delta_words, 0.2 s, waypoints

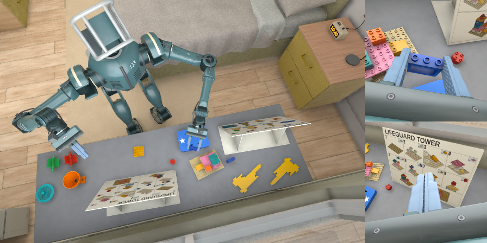R -426 839 175, 56 58 -60, -73 -1 -68, 0. L 41 1121 274, -20 59 -78, -97 -1 24, 47. Base. Camera 1256, -2 93 36, 100 2 0

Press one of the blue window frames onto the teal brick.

R right 0 open 5 L right 42 up 2 near 13 ccw 9 close 12 B500500500
